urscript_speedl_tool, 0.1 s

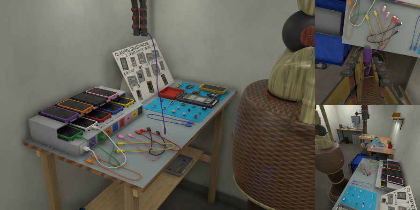R -49 177 1004, 1 100 1, 28 -1 96, 14. Base. Camera 662, 0 40 91, 100 -1 0

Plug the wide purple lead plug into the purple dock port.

speedl(in_tool([0.048, -0.142, 0.025, 0.00, -0.03, -1.00]), a=5)
rq_move(254)
set_base([0.000, 0.000, 0.00])
